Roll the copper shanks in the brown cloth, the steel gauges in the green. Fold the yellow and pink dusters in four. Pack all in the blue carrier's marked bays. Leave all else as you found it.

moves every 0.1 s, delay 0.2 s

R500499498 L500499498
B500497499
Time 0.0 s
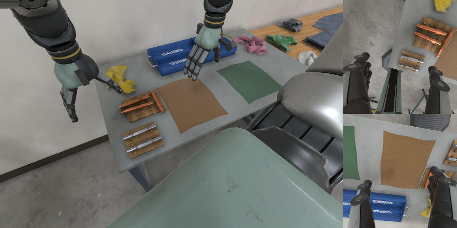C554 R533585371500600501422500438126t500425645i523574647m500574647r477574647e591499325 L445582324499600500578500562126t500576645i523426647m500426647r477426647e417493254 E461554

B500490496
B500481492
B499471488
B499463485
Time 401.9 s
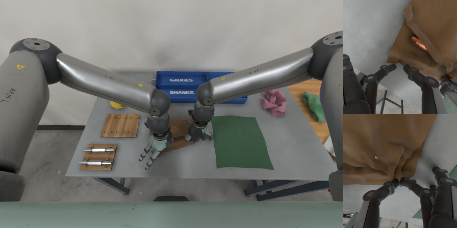C555 R530662329498600499593502537000t500490643i523577645m500507643r477577645e588545319 L492655314501600501574498567015t500517645i523397629m500484646r477398629e427550322 E500554

L497499501500483500500t500503500m500497500
L498499501500484500500m500498500
L498499501500483500500t500502500m500498500
L498500501500484501500t500502500
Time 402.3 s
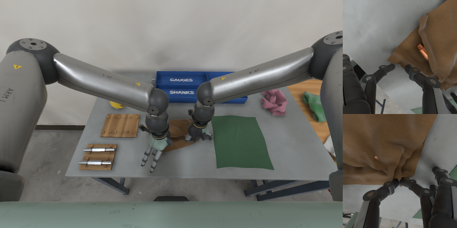C555 R530662329498600499593502537000t500490643i523577645m500507643r477577645e588545319 L491655315501600501553498585021t500520645i523397629m500481646r477398629e426550322 E500554

L499501501500484501500t500502500m500498500
R500501499 L500501501500483500500t500502500
L499501501500482500500t500502500m500498500
L498502501500481500500t500502500
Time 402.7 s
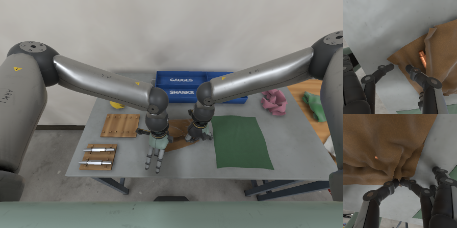C555 R530662329498600499593502537000t500490643i523577645m500507643r477577645e589545319 L490655316500600501529498596025t500522645i523397629m500479647r477398629e425552322 E500554

L498503501500481500500t500502500m500498500
L499503502500482500500
L499502502500483500500t500502500m500498500
L499502501500485500500
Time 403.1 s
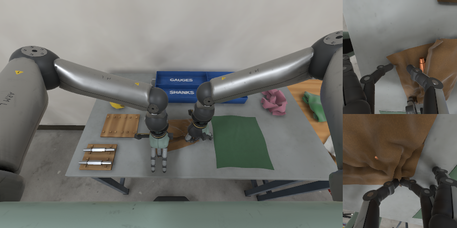C555 R530662329498600499593502537000t500490643i523577645m500507643r477577645e588545318 L490656317500600501502499600029t500524645i523397629m500477647r477398629e424554321 E500554

L499502500500487500500t500502500m500498500
L499501500500490501500
L500501500500493501500t500502500
L500501500500495500500m500499500
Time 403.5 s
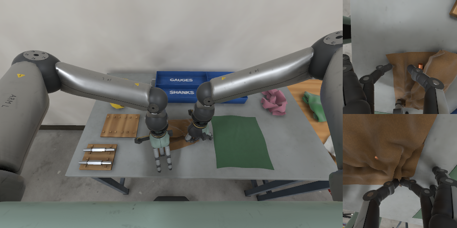C555 R530662329498600499593502537000t500490643i523577645m500507643r477577645e588545318 L490657318500600501478499598033t500526645i523397629m500476647r477398629e423557321 E500554

hold
hold
L500499499
hold
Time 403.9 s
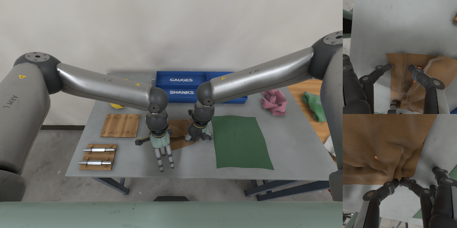C555 R530662329498600499593502537000t500490643i523577645m500507643r477577645e588545318 L489658318499600501470499595036t500528645i523397629m500474647r477398629e424558321 E500554

hold
L498501498
L495502498501499500500
L494503498
L495502498
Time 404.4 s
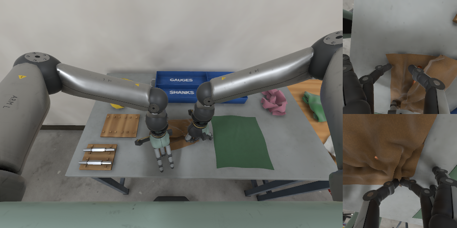C555 R530662329498600499593502537000t500490643i523577645m500507643r477577645e588544318 L489658318499600501470499596036t500528645i523397629m500474647r477398629e423558321 E500554

L497501498
hold
hold
L500500500
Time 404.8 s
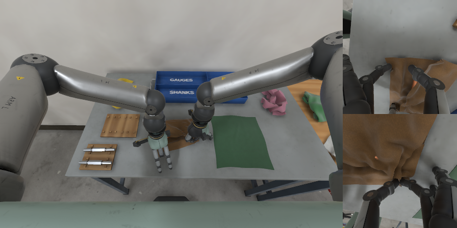C555 R530662329498600499593502537000t500490643i523577645m500507643r477577645e588545318 L487659317499600502470498595036t500528645i523397629m500474647r477398629e422558320 E500554

L500501500
L500503499
L499504499
L499503499
L499502500
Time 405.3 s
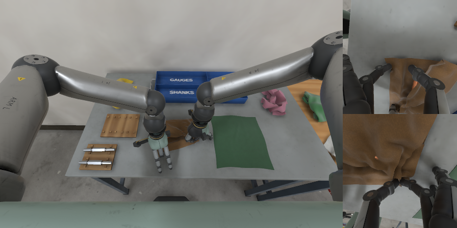C555 R530662329498600499593502537000t500490643i523577645m500507643r477577645e588545318 L487660318499600502470498595036t500528645i523397629m500474647r477398629e422559320 E500554

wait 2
Lt500498500m500501500
L499502500t500497499i500501501m500504499
L499502501t500491498i500503503m500512497r500503503
Lt500486496i500506505m500520494r500506505
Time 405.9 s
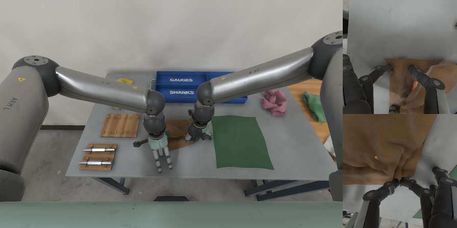C555 R530662329498600499593502537000t500490643i523577645m500507643r477577645e588545319 L487661318500600502470498595036t500528645i523397629m500474646r477398629e422559321 E500554

L499501500t500486496i500507506m500520494r500506505
Lt500487496i500507505m500515495r500506505
L499499500t500490497i500506505m500510497r500506505
Lt500492499i500507505r500507505
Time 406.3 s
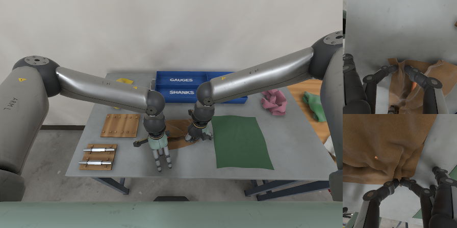C555 R530662329498600499593502537000t500490643i523577645m500507643r477577645e588544318 L487661318499600502470498595007t500517642i523402633m500491641r477402633e422560320 E500554

L500499500t500492498i500507504m500507498r500507504
L500500500t500491498m500508498r500507504
L499500500t500491497i500505503m500510497r500507504
L499499500i500507504r500507504
